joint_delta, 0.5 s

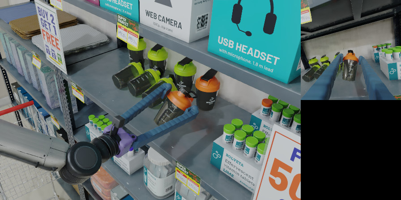R joints 36 -5 126 112 50 -108, 746 -165 136, 98 16 -9, 12 -94 -33, 91. Torso joints 69. Camera 134 -725 708, 54 62 -57, 75 -66 0

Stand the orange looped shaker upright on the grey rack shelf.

R532584623712768150487
